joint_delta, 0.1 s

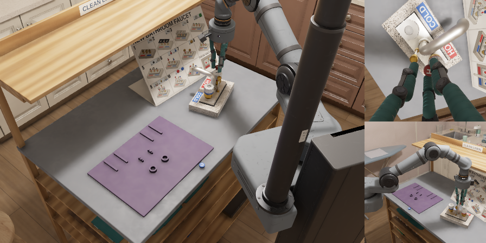R joints 14 -18 55 69 -17 65 22, 676 -6 166, -1 1 -100, 59 81 0, 25. Torso joints 893. Base. Camera -472 540 1072, 68 -23 -70, -32 -95 0

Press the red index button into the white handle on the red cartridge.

R491526544430490525487489
